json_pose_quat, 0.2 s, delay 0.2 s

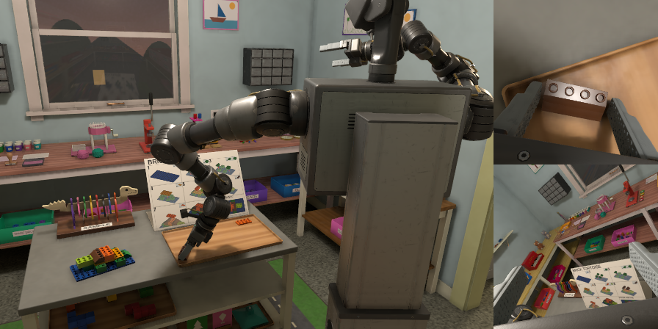R 488 33 696, 55 82 -16, 71 -56 -43, 110. L 288 533 26, 7 54 -84, 99 -11 1, 72. Base. Camera -878 341 738, 95 -2 -31, -1 -100 2
{"right": {"position": [0.488, 0.033, 0.696], "rotation": [0.424, -0.737, -0.198, -0.488], "gripper": 0.110}, "left": {"position": [0.288, 0.533, 0.026], "rotation": [0.189, -0.714, -0.639, -0.215], "gripper": 0.072}, "base": [0.000, 0.000, 0.000]}

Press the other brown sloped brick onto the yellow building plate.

{"left": {"position": [0.288, 0.533, 0.029], "gripper": 0.053}}
